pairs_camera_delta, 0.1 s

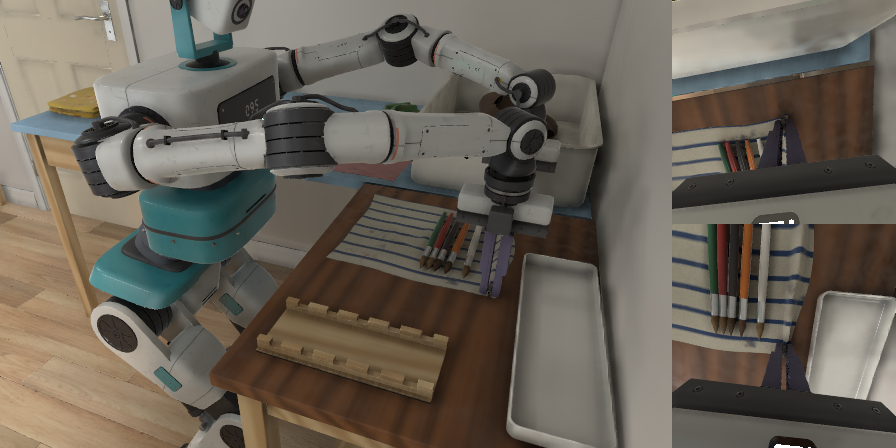R 250 100 822, 1 86 50, 92 19 -35, 7. L 344 -11 1012, 2 86 50, 92 19 -35, 7. Base. Camera 516, -1 -86 -50

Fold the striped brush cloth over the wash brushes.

R: position x=+0 y=+3 z=+2 rotation rx=+0.0 ry=-0.1 rz=+0.2 grip=-1 | L: position x=+0 y=+3 z=+2 rotation rx=+0.1 ry=-0.1 rz=+0.2 grip=-1 | base forward=+0 left=+0 turn_left=+0.0
